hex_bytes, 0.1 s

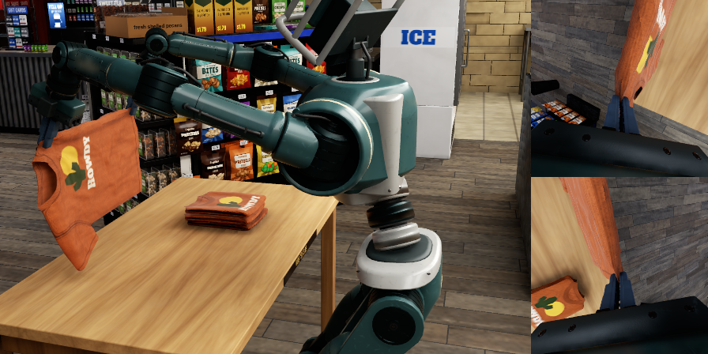R -381 324 1738, -43 89 14, -85 -45 27, 4. L -498 322 1373, -43 89 15, 85 45 -28, 4. Base. Camera 688, -1 29 96, 100 2 0

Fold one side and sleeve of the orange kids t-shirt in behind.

803834817800800800FFF8037CB80F8067F7809FFF800800800
